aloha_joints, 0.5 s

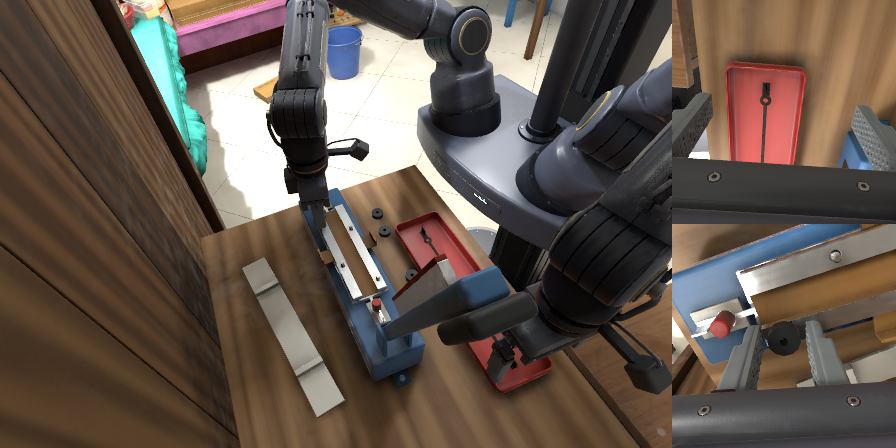R joints 3 55 43 86 -56 73 -102, 499 -32 102, 0 0 -100, 35 94 0, 34. L joints 25 13 5 109 -25 53 -104, 378 372 133, 0 0 -100, 99 -13 0, 110. Torso joints 513. Base. Camera 658 457 666, -24 -60 -76, -88 47 -10
[0.434, 0.220, 0.081, 1.909, -0.434, 0.933, -1.812, 1.00, 0.058, 0.964, 0.754, 1.500, -0.970, 1.270, -1.781, 0.31, 0.513, 0.000, 0.000, 0.000]

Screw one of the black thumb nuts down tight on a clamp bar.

[0.434, 0.220, 0.081, 1.909, -0.434, 0.932, -1.811, 1.00, 0.109, 1.006, 0.846, 1.499, -1.039, 1.320, -2.367, 0.11, 0.513, 0.000, 0.000, 0.000]
